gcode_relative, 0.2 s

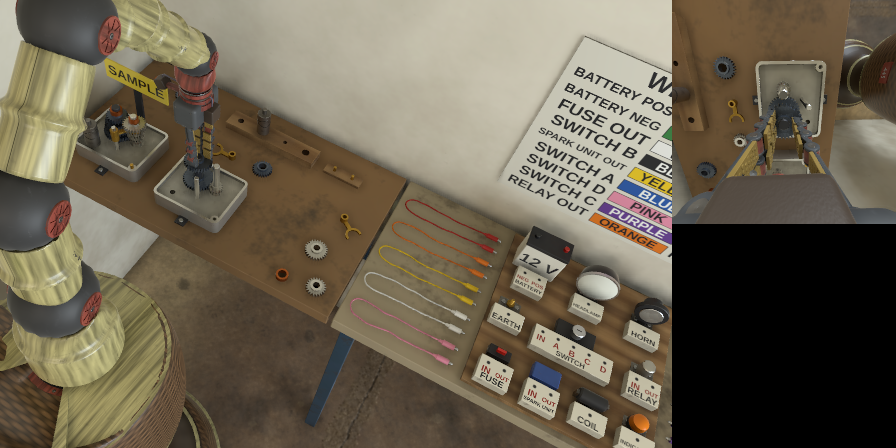R 502 104 130, -1 0 -100, -99 -10 1, 25. Base. Camera -192 -467 1169, 56 18 -81, 50 -85 16

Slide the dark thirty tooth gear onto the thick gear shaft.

G91 G1 X-0.4 Y0.9 Z-8.8 A0.0 B0.0 C0.0 S0.5
